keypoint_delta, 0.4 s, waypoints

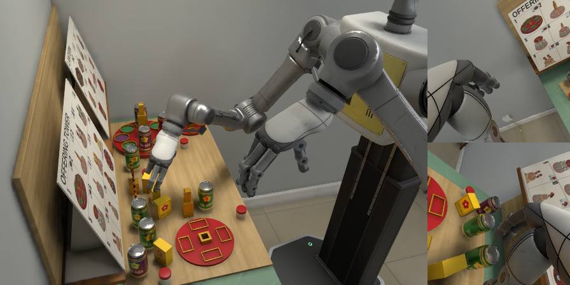R -145 773 874, -32 95 0, -17 -6 -98, 70, tips 12 8 134, 26 94 136, 7 94 136, -11 43 72. L 124 433 514, 0 100 0, 90 0 43, 104, tips 9 10 133, 25 -112 135, 7 -113 135, -11 -113 131. Base. Camera 948, 2 59 81, 100 -4 0

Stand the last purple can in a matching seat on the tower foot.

R519526353462486505486492493t500500500i500500500m500500500r500500499 L500500499501500500501500501 B500500500
